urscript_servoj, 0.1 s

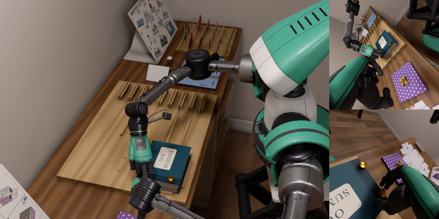R joints 87 29 -89 85 111 -62 -55, 479 15 879, -1 -1 -100, -22 98 0, 29, tips 15 25 124, 23 69 125, 6 69 125, -10 40 66, -22 39 59. L joints 78 80 -59 103 124 -80 -86, 453 299 1019, 29 -7 -96, 22 98 0, 18, tips 17 -23 107, 17 -70 108, 6 -44 74, -10 -40 66, -21 -39 59. Torso joints 238. Base. Camera 349 1049 1923, 5 -80 -60, -100 -7 0
servoj([1.5205, 0.5106, -1.5540, 1.4880, 1.9410, -1.0796, -0.9624]) # right
rq_move(179) # right
set_thumb([0.015, 0.025, 0.124]) # right
set_index([0.023, 0.069, 0.125]) # right
set_middle([0.006, 0.069, 0.125]) # right
set_ring([-0.010, 0.040, 0.066]) # right
set_little([-0.022, 0.039, 0.059]) # right
servoj([1.3605, 1.3956, -1.0379, 1.7975, 2.1577, -1.3961, -1.4946]) # left
rq_move(206) # left
set_thumb([0.017, -0.023, 0.107]) # left
set_index([0.017, -0.070, 0.108]) # left
set_middle([0.006, -0.044, 0.074]) # left
set_ring([-0.010, -0.040, 0.066]) # left
set_little([-0.021, -0.039, 0.059]) # left
set_torso([0.238])
set_base([0.000, 0.000, 0.0000])

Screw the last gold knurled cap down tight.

servoj([1.5156, 0.5018, -1.5523, 1.4696, 1.9417, -1.0817, -0.9733]) # right
set_index([0.023, 0.068, 0.125]) # right
set_middle([0.006, 0.068, 0.125]) # right
set_little([-0.021, 0.039, 0.059]) # right
set_thumb([0.017, -0.024, 0.107]) # left
set_middle([0.006, -0.043, 0.074]) # left
set_ring([-0.010, -0.041, 0.065]) # left
set_little([-0.022, -0.039, 0.059]) # left
set_base([0.000, 0.000, 0.0005])
